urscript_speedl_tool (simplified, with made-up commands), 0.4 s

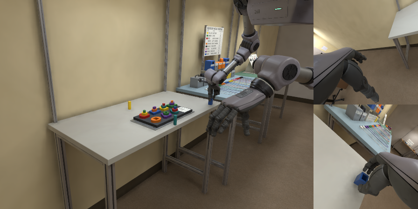R 417 444 1553, 0 100 0, 53 0 85, 41, tips 15 19 124, 23 75 125, 5 75 125, -11 40 66, -27 38 59. L 220 266 587, -11 99 -7, 99 11 13, 96, tips 15 12 123, 26 -105 124, 5 -106 125, -16 -106 122, -40 -102 103. Base. Camera 1340, 1 31 95, 100 -2 0

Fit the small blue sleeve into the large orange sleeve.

right: speedl(in_tool([0.000, 0.000, 0.000, 0.00, 0.00, 0.00]), a=5)
right: rq_move(183)
right: set_thumb([0.000, 0.014, 0.000])
right: set_index([-0.001, -0.017, 0.000])
right: set_middle([0.000, -0.014, 0.000])
right: set_ring([0.000, 0.000, 0.000])
right: set_little([0.000, 0.000, 0.000])
left: speedl(in_tool([0.000, 0.000, 0.000, 0.00, 0.00, 0.00]), a=5)
left: rq_move(0)
left: set_thumb([0.000, 0.000, 0.000])
left: set_index([0.000, 0.000, 0.000])
left: set_middle([0.000, 0.000, 0.000])
left: set_ring([0.000, 0.000, 0.000])
left: set_little([0.000, 0.000, 0.000])
set_base([0.000, 0.000, 0.000])
